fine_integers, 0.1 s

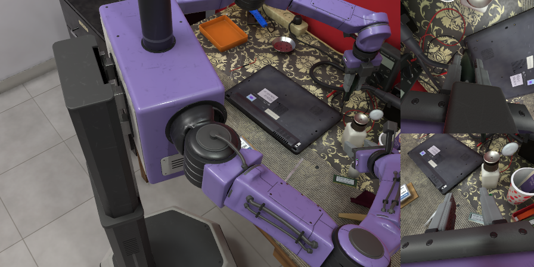R 511 -169 178, 20 79 -58, 97 -24 0, 42. L 634 45 160, 0 0 -100, -97 22 0, 23. Base. Camera -107 -685 1096, 21 59 -78, 94 -34 -1
51084,-16861,17803,-18708,-14624,-9712,4206,63385,4499,15984,19559,-24548,-44,2317,0,0,0

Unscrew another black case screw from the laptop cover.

51167,-16810,17786,-18710,-14619,-9698,4206,63970,4598,15669,27051,-15904,-28,33,11,-1,-1
